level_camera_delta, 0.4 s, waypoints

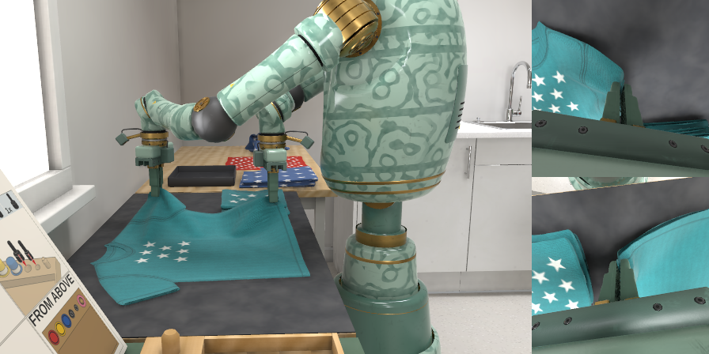R 15 281 1162, 0 100 -1, 17 -1 -99, 3. L -279 279 1222, -1 100 -1, 30 1 95, 4. Base. Camera 1180, 0 20 98, 100 1 0

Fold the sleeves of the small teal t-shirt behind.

R477435498500486500497 L492430470502487503497 B500500500
